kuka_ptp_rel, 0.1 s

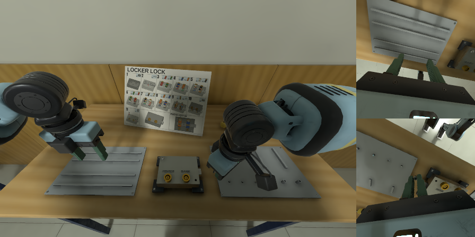R joints 134 38 -101 128 99 -82 -127, 377 -131 82, 0 -1 -100, -59 81 0, 9. L joints 127 60 -85 125 100 -97 66, 411 261 125, 0 0 -100, 0 -100 0, 60. Torso joints 382. Base. Head 0 40. Camera 208 0 444, 77 0 -64, 0 -100 0

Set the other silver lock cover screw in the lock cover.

R: PTP_REL {A1 -0.93, A2 -3.21, A3 0.78, A4 -1.67, A5 -0.19, A6 -0.09, A7 -6.07}
R: GRIP(6.6)
L: PTP_REL {A1 -0.21, A2 -0.01, A3 -0.13, A4 0.02, A5 -0.17, A6 0.15, A7 0.00}
SET_torso({t1 1.3})
